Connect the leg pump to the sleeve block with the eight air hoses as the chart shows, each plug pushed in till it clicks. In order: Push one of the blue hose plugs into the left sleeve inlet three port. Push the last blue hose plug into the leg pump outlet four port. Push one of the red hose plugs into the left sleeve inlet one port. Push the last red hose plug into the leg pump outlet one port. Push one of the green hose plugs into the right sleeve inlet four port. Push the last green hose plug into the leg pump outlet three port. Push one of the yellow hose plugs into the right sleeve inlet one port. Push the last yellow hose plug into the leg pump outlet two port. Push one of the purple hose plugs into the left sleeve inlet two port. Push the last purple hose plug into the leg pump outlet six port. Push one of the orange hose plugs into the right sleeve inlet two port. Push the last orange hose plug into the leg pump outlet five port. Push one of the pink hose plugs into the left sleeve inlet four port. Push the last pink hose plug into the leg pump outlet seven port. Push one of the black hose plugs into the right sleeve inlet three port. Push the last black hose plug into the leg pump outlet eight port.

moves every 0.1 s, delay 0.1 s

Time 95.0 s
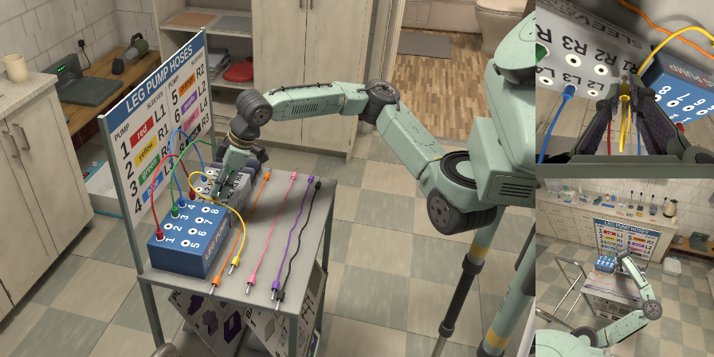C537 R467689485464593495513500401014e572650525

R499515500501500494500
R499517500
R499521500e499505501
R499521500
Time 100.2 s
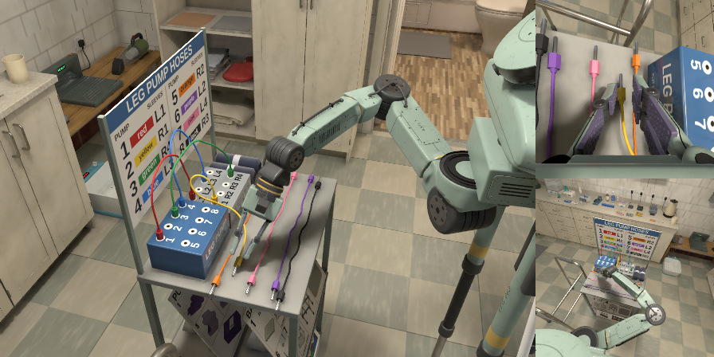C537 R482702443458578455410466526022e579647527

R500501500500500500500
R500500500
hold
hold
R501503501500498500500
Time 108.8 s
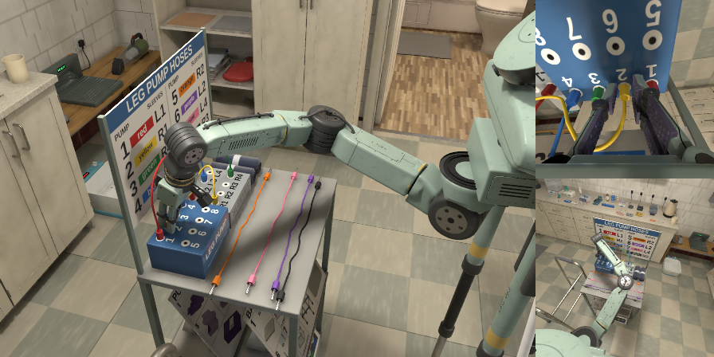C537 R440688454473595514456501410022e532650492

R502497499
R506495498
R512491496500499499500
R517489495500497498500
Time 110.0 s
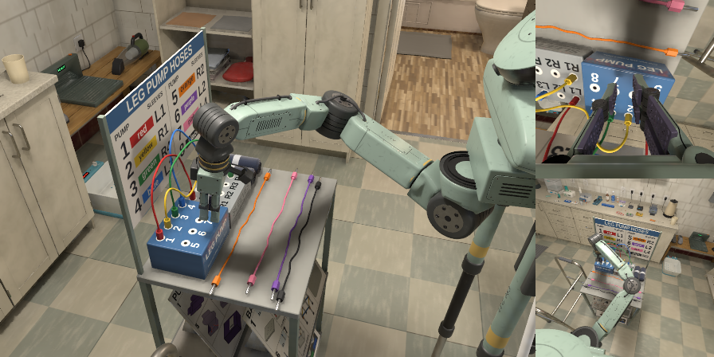C537 R467679452489599511489510401022e540645500

R531499516502484489500e515492512
R530502522502484489500e515498514
R528505529502484489500e521493516
R528506534502484489500e523493517
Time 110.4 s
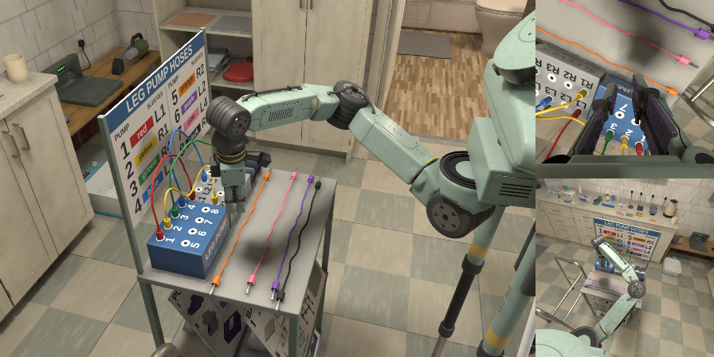C537 R480679460501599513515512402022e547641506

R527506535501485489500e521498516
R527507537502485489500e525492515
R527507537502485489500e524492513
R527506537502484489500e522499514
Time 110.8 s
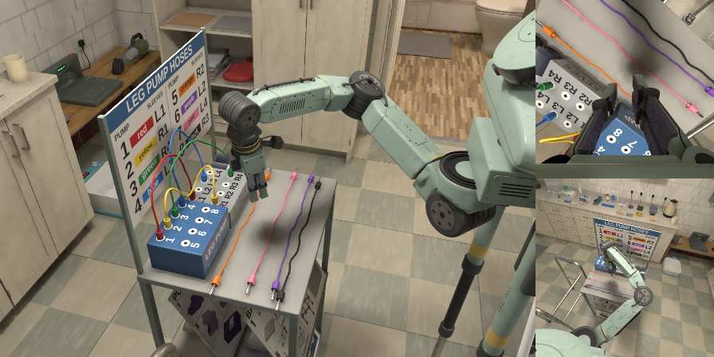C537 R492682475513598517539511409022e557638513

R527507536502484490500e522502514
R527507536502485490500e526491510
R527507535502485490500e526490508
R528507536502484489500e525497510
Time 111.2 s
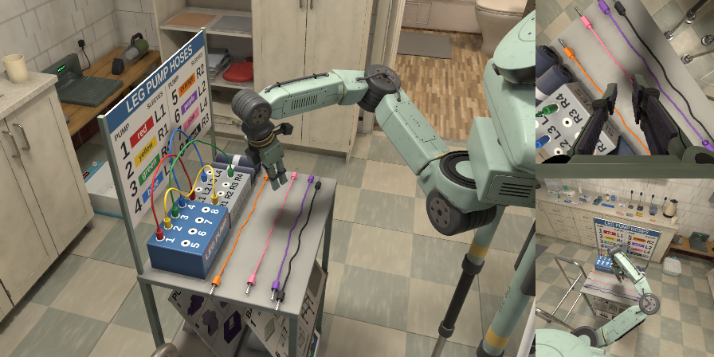C537 R504685491523594524561505421022e568637518

R528507536502484489500e523503511
R528507536502485490500e524503510
R528507536502484490500e528500509
R528507535502484490500e527497506
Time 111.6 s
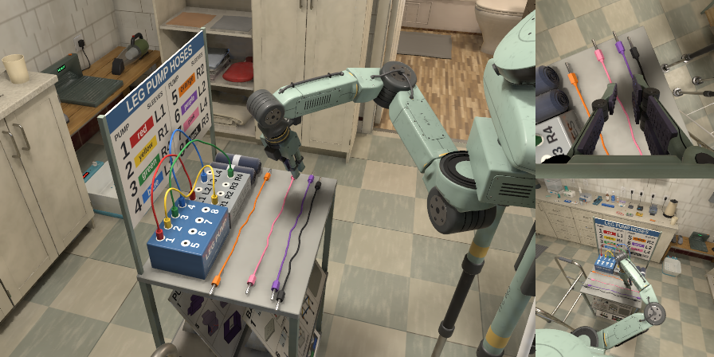C537 R517688507530590532578496438022e580636523

R525508533502485490500e524498505
R522511530502486490500e520501505
R515515523502487491500e513496501
R508519517502488492500e505492497
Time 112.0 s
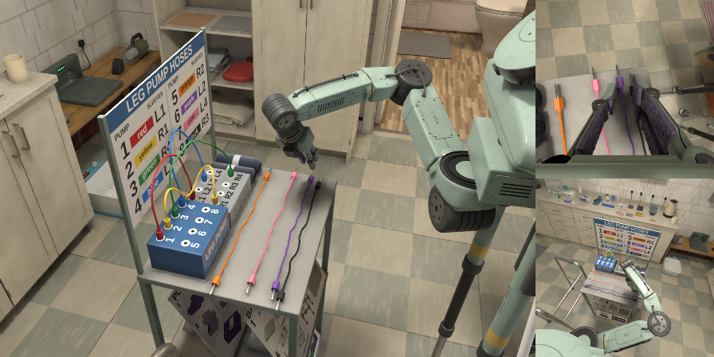C537 R528692521535584541589485456022e590636525

R501520510502489493500e497497498
R497520505501491495500e492504500
R496516501500494497500
R497510500500497498500
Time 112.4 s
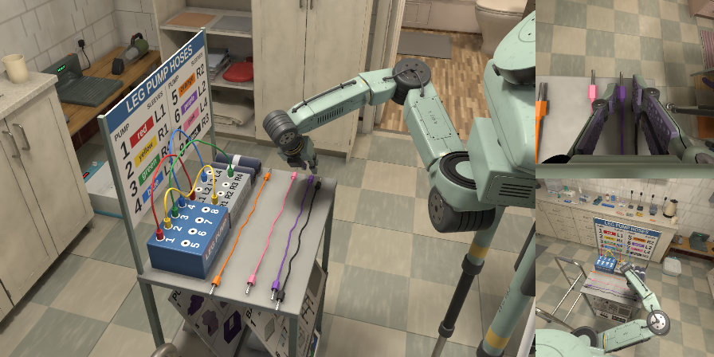C537 R528701524536580548592477470022e590635525

R498505500
hold
hold
hold
R500503500
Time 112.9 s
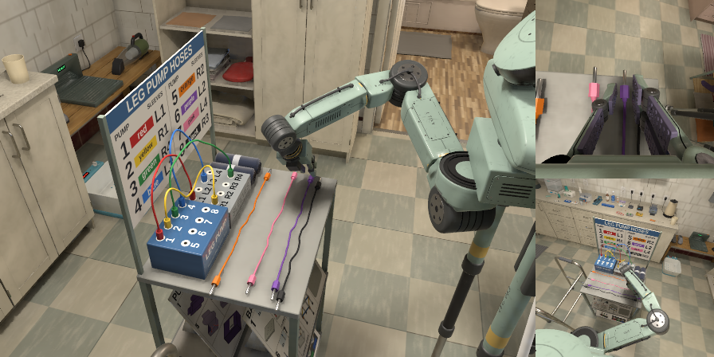C537 R527703524536579549593476471022e588637525

R501507500
R502511500
R502512500
R502510500
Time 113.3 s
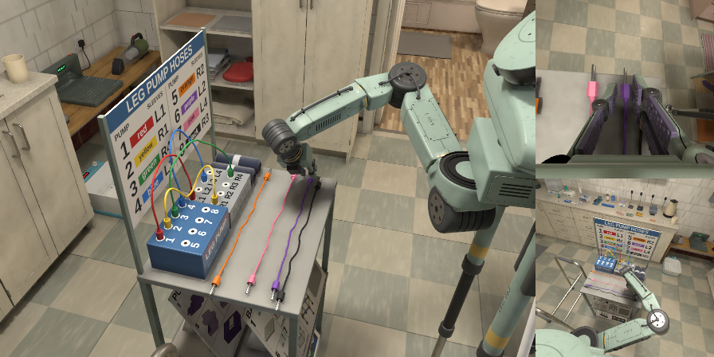C537 R528706524536579549593476471022e588638526

R502508499
R502506499
R501504500
hold
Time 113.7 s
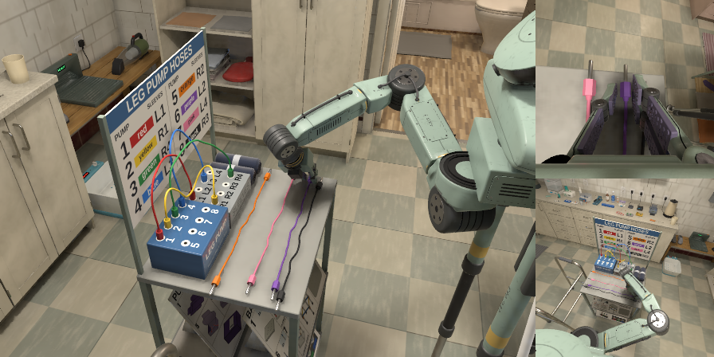C537 R529709524536579549593476471022e588640527

R500501500
R500500500500499500490
hold
hold
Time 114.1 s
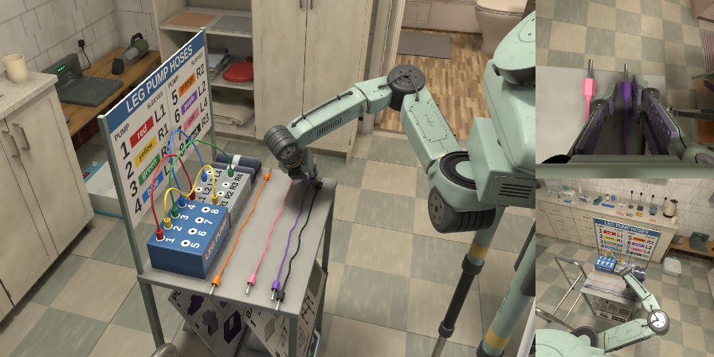C537 R529710524536579549593476472020e589641527

hold
hold
hold
R500500500500500500495
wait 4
R500496500499502502490
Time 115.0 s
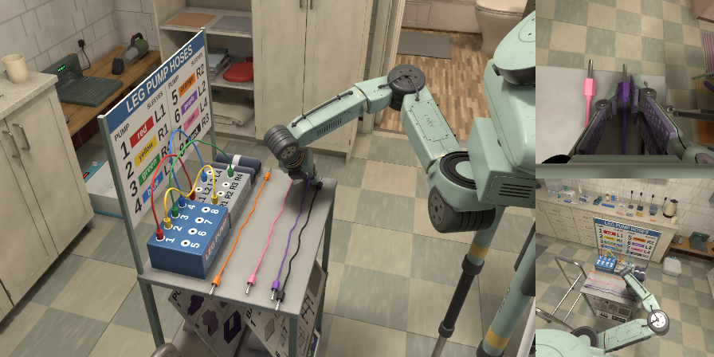C537 R529710524536579549593476472016e589641527

R500491501499503503500
R501484503498504505500e513491499
R501478505496506508500e519489499
R500473505494509510500
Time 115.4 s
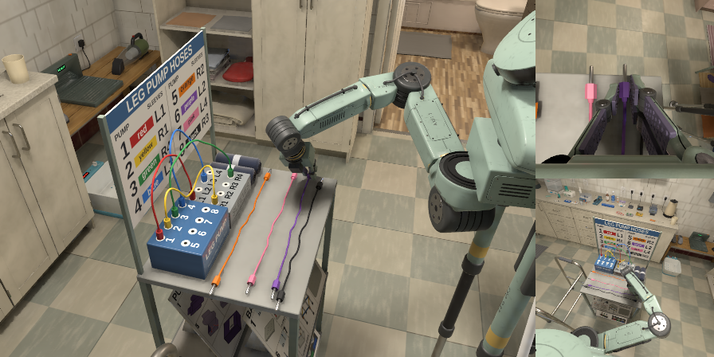C537 R529705525533583545593481468015e592639527

R498470505494510512500
R494470504494510512500
R492472503494510512500
R490474502494511513500e512496499
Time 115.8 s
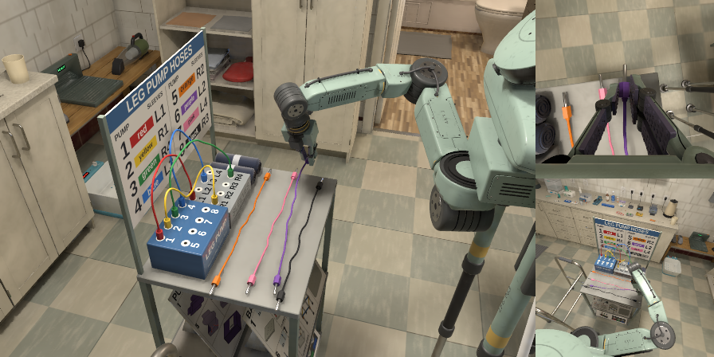C537 R527692527523591533589494455015e601636527

R489474501494511514500e511496498
R489474501494511513500e511498499
R489475501493511513500e510500500
R489475501493511514500e510502501
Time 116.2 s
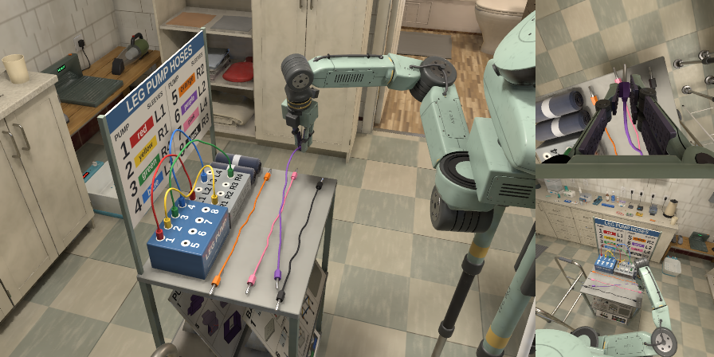C537 R522680527508597522581506441015e605635526

R489477500493511514500e510502501
R488482496494511513500
R486486492494511513500
R484493487493511514500
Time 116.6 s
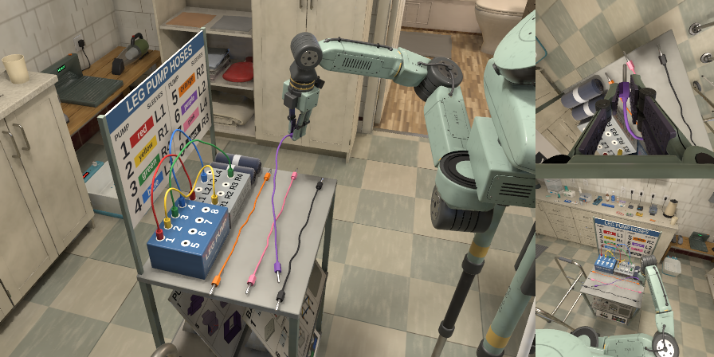C537 R517671527491599512567515427015e609635526

R483498484493511514500
R482501481494511514500e506509503
R481503479494510513500e505509503
R481504478493510513500e505509503
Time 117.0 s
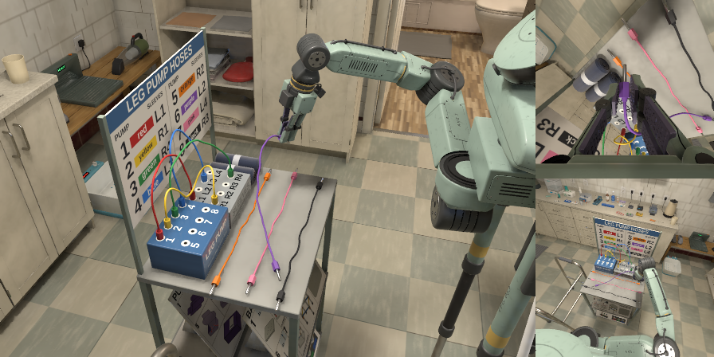C537 R510670519472596507550520416015e611639528

R481504478493511514500
R481504478493511514500
R481504478493510514500
R481504478493510514500e502508502
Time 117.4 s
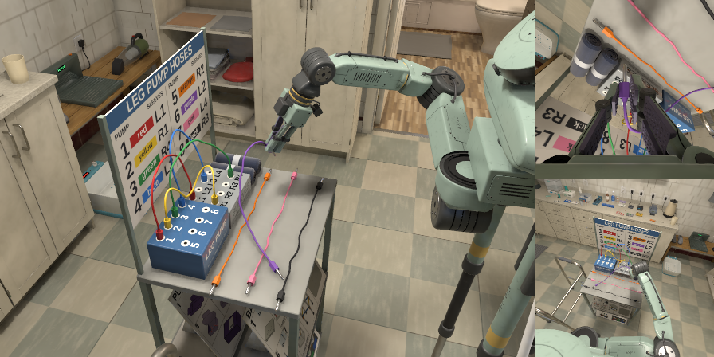C537 R501672510454589503531520407015e613643529

R481504478493511514500
R481504479494511514500
R480505478493511514500
R480507481493511514500
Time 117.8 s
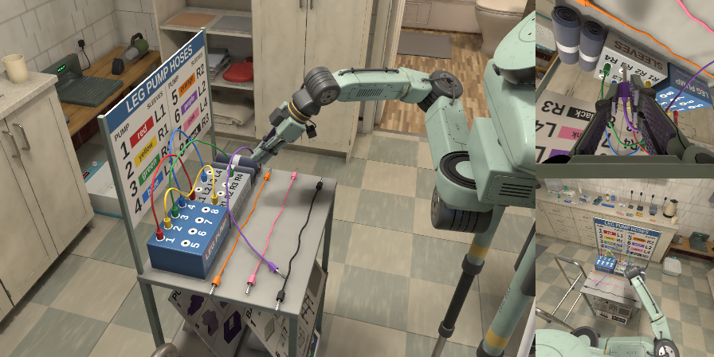C537 R492674500437578505512515402015e613646530

R479509485494510514500e492507502
R477510491494510513500e489509503
R475511497494510512500e485514504
R472511501495508510500e481516504
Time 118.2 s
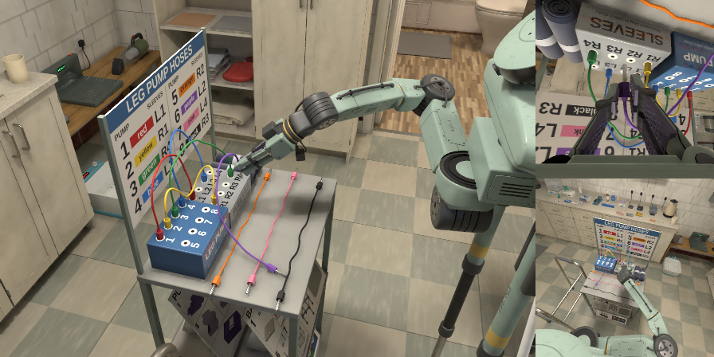C537 R482677495424565509494506400015e609649531

R471510503497505508500e479515503
R470508505499504504500e475509501
R469506506500502502500e473506499
R469506505500501501500e474504498
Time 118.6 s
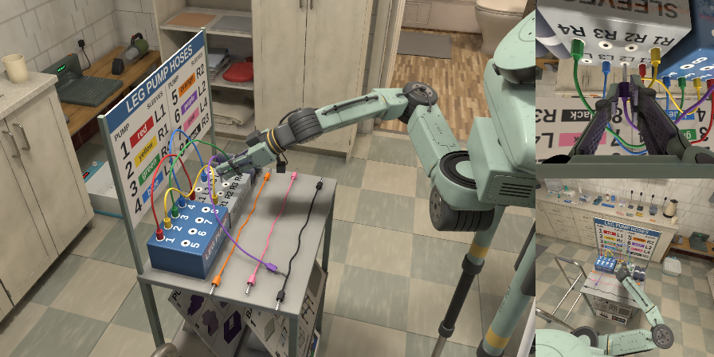C537 R469681496419558512486500401015e600655532

R473507504
R477507504
R482507503
R487506501
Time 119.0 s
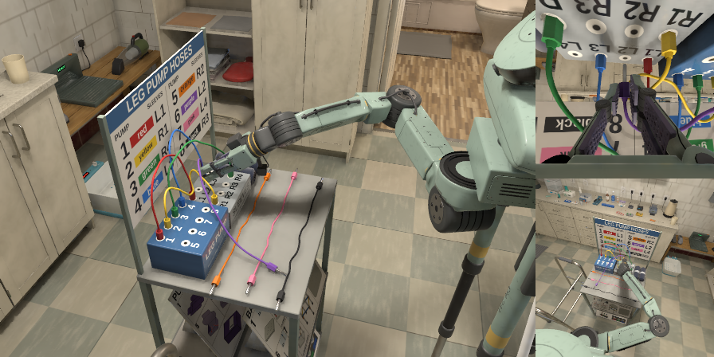C537 R458684498419557512486500401015e589657531

R492504501
R496502501
hold
hold
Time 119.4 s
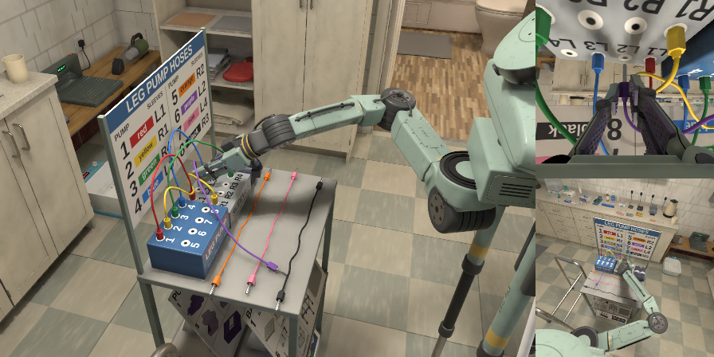C537 R455686498419557512486500401015e586659531

hold
hold
R499503500
R499506500500500501500
R500509499
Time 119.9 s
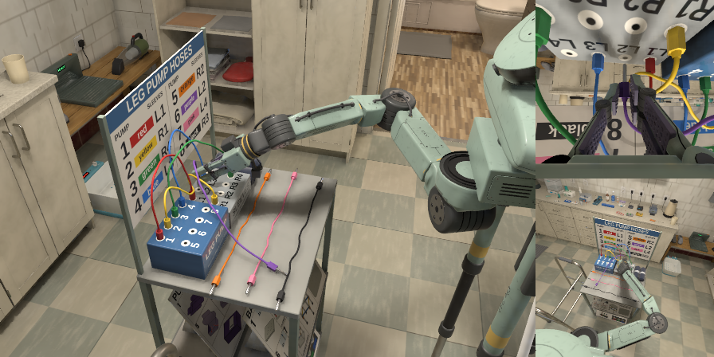C537 R455686498419557512486500401015e586659531

R500509500500500500500
R500507500499500495500e496492498
R499504500499500489500
R500502500498500485500
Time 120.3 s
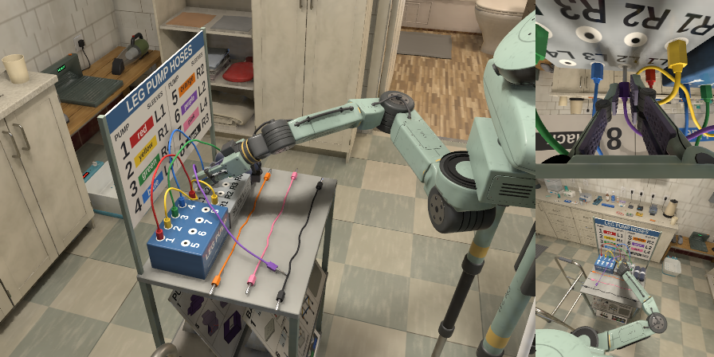C537 R455690498420559512486500401015e585660531

R500500500498500483500
R499499499498500482500
R499500500498500483500
R499501500497500482500e474486486
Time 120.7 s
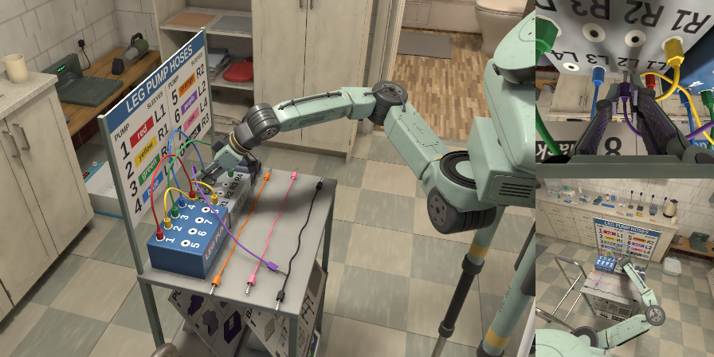C537 R455690498436576510486501401014e577651527

R499501500497500482500
R499502500498501482500
R499503500498501483500
R499503501498500482500
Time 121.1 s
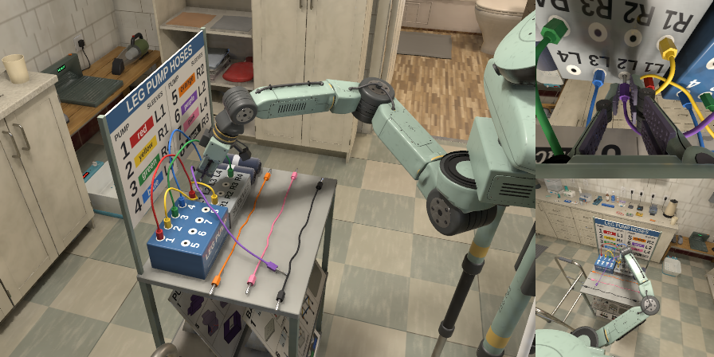C537 R454689498458590506486500401014e566647521

R499505501498500483500
R499508500499500487500
R499512500500500491500e486500489
R499517500
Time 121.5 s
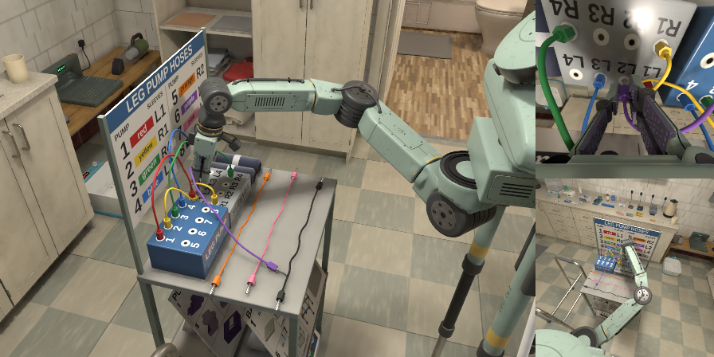C537 R454689498479598503486500401014e554645514

R499519500
R499521501
R498522501
hold
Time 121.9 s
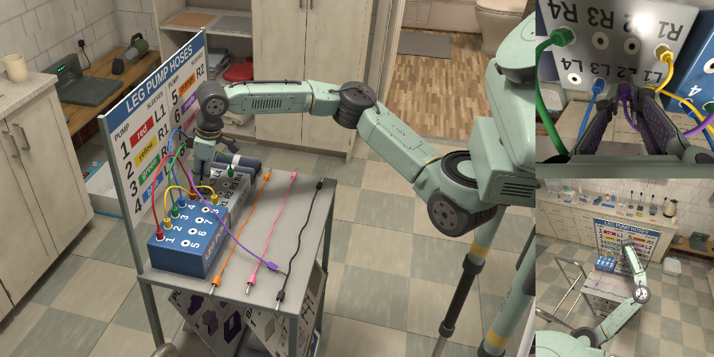C537 R454691498481598503486501401014e553646513

hold
hold
R498506501
R498502501499500498510
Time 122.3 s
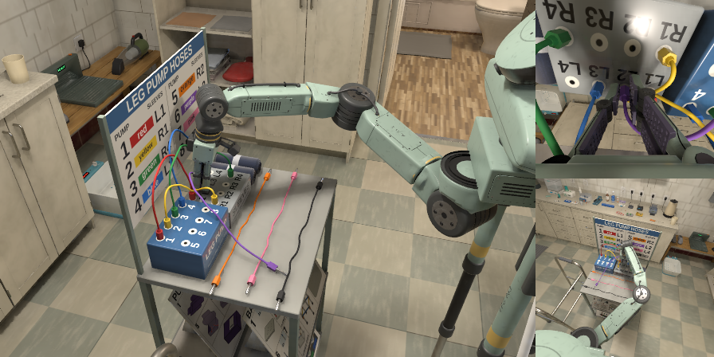C537 R454693498482598503486501401014e553647513

R498501500500500499508
hold
R499502501500501500500
R500502502
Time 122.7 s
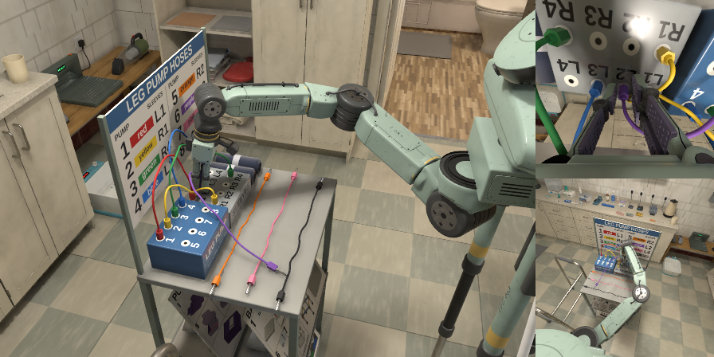C537 R454693498483598503486500401022e552647513

R503500501
R507497500
R513492498500501499500
R520488495500501498500e513489505
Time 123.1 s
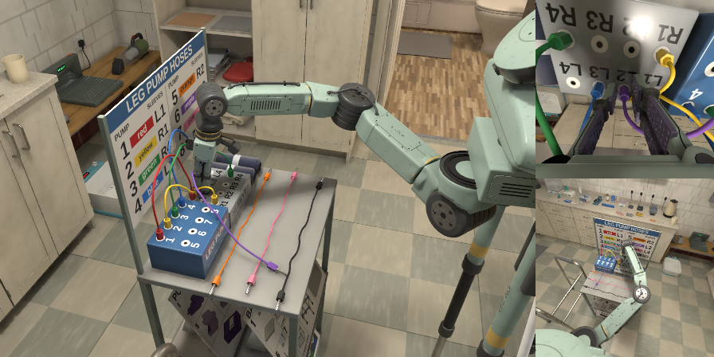C537 R455692498483598502485500401022e553646513

R529485492499502496500e517486506
R536483488498503494500e519485506
R540483485497505492500
R542485481497506490500
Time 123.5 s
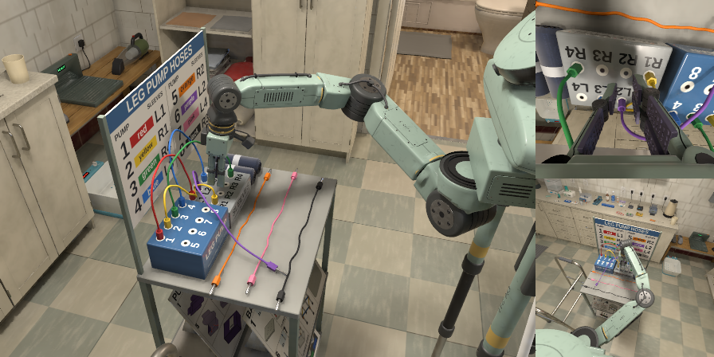C537 R467686494488599501483499402022e561641516

R539490476497506489500e510489501
R534494470496506489500e504490498
R530500463496507488500e497495496
R524506458496508488500e490499493
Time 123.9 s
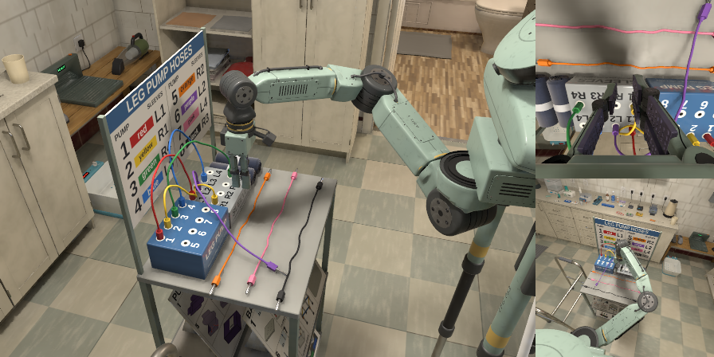C537 R484681483502600497474498404022e566636517

R521510453496508487500e485501491
R520511452496507487500e482503490
R518511453495507488500e482504491
R518512453495508488500e483505491
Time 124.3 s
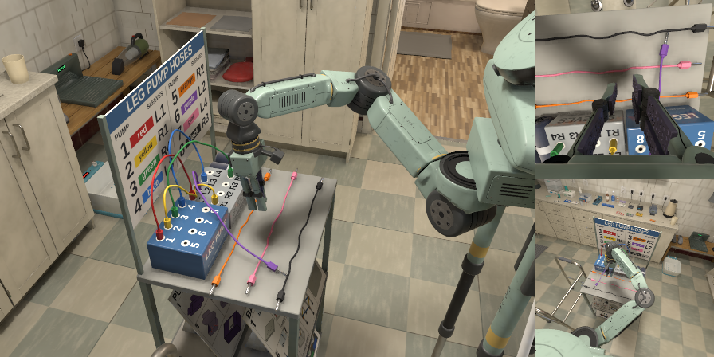C537 R494684464519598491463498407022e560636513

R517514456496507488500e482507490
R515515459496507489500e482510491
R509518469496506491500e485512494
R503522479497505492500
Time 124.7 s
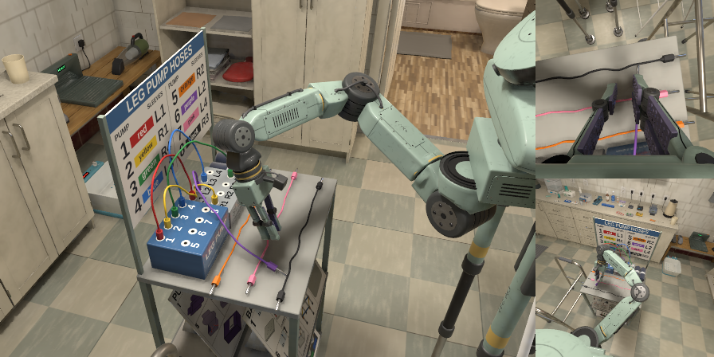C537 R501690445534592482453500412022e553638509

R498523490498504494500
R495521497498503497500
R495516501498502498500
R496510501
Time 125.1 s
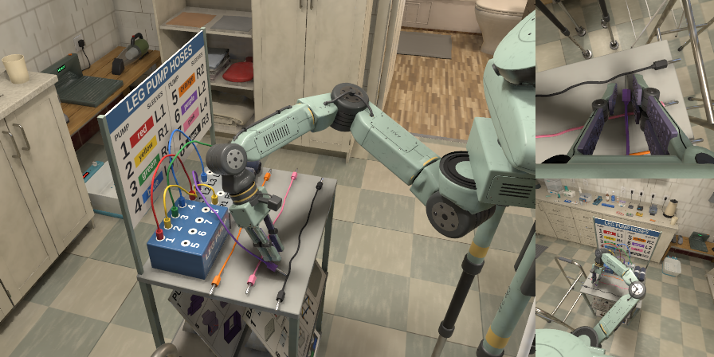C537 R501699439541588477448502415022e548645508

R498505501
hold
hold
R500500500
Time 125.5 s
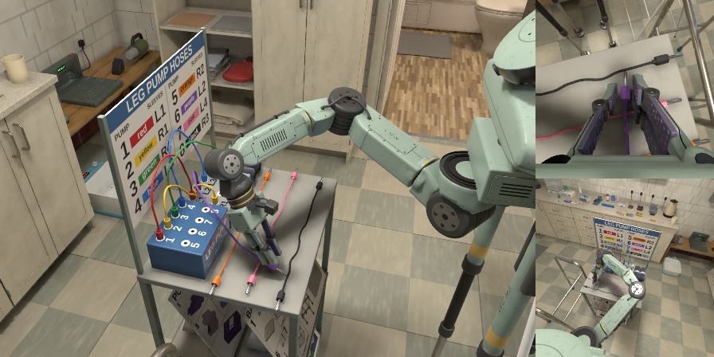C537 R500702439542588475447501415022e547647508

R500501500
R499503500
R499506500
R498510500
R498512501
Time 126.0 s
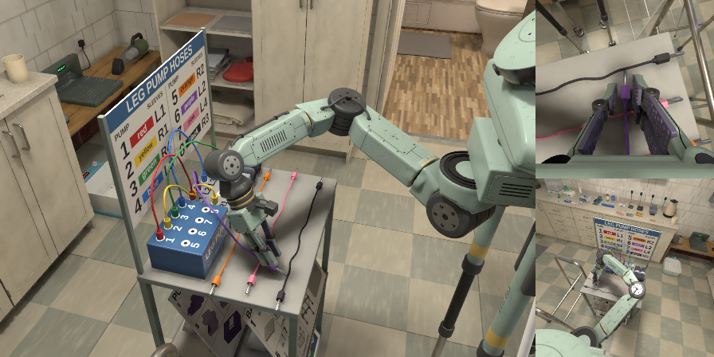C537 R499703439542588475447501415022e547648508

R498510501e498502499
R499508501
R499505501
R499504501
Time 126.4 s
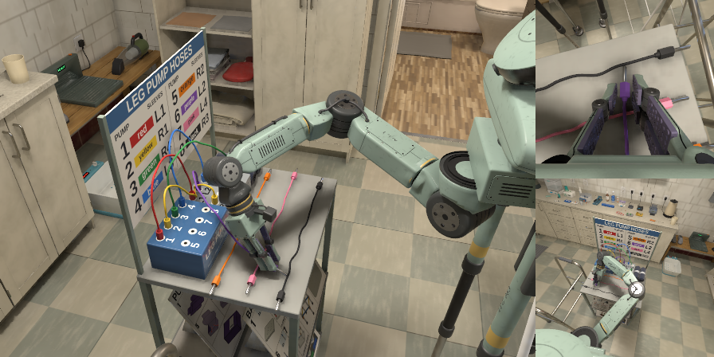C537 R499708440542588475447501415022e546649508

hold
hold
R500500500501500500490
hold
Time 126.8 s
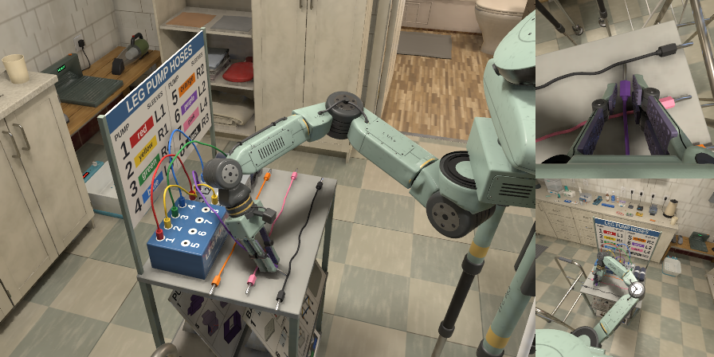C537 R498709440542588475447501415022e546650508

R500500500500500500500
hold
hold
R500500500500500500497
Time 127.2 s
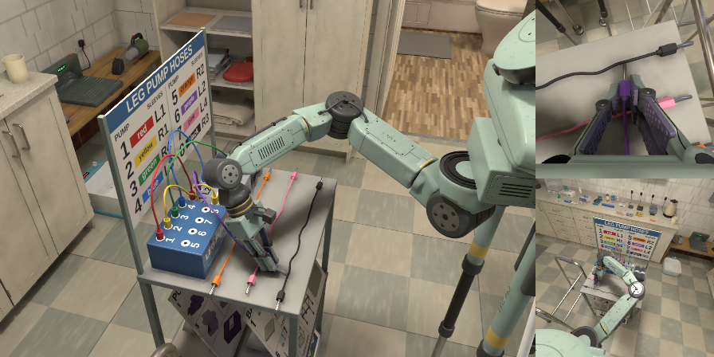C537 R498709440542588476447502415015e546650508

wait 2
R501496499500500501493
R502491499501500502493
R502484499502500504493
R502478499504499506500
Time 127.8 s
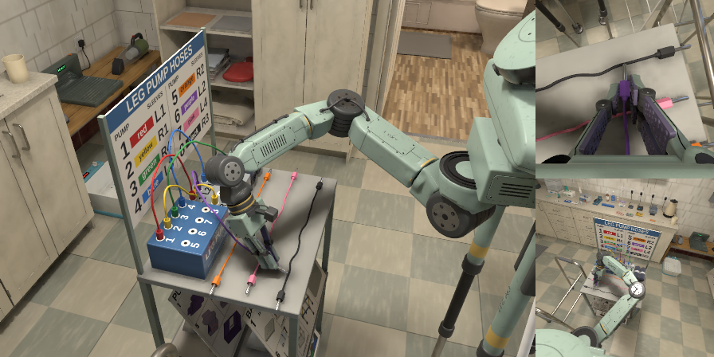C537 R499706440540589477447502415014e546648508

R501473499505499509500
R498469500506499511500e508485500
R494467501506499512500
R490468501507499513500e504486497
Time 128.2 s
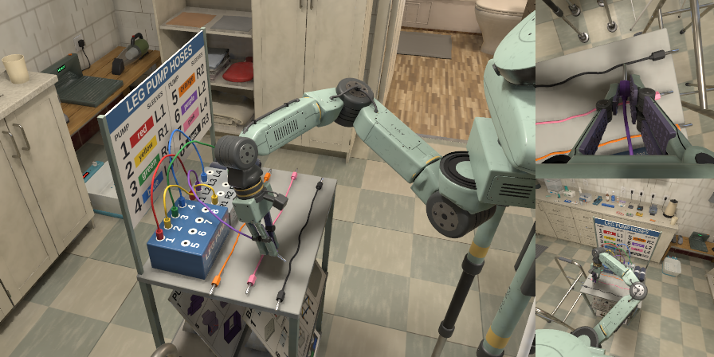C537 R499695439528595484448501415014e550641508

R488468501508499515500e503487496
R487470502508499515500e504486495
R485472503509499515500e503488495
R484475502509498516500e500493496
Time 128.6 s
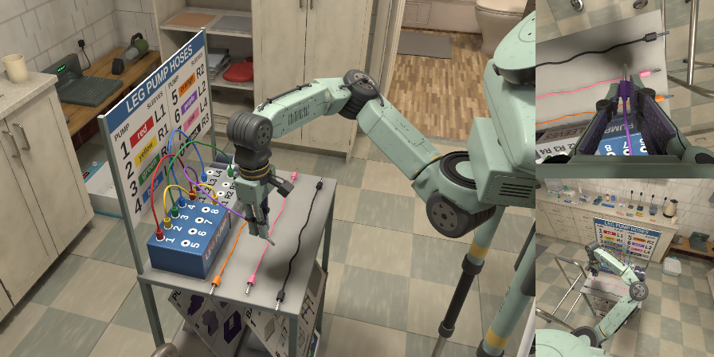C537 R493680441505600497449500414014e552635507

R483482501509498516500e500493496
R482487502509499516500e499496497
R480491502508499516500e496502498
R479495502508499516500e497502498
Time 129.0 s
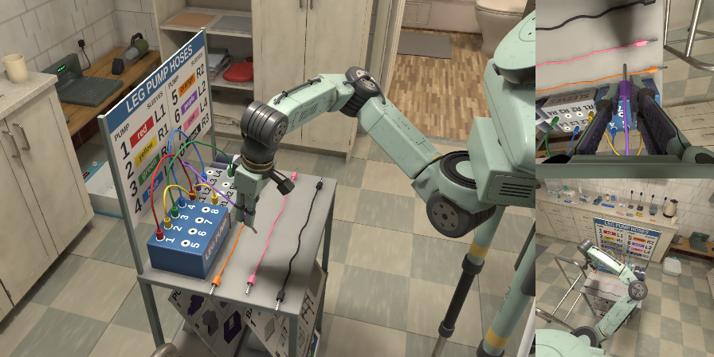C537 R486672441481598510451500413014e552632505

R479497502508499516500e496503498
R480497502509498516500e494507499
R479497501509498516500
R479498502508499516500
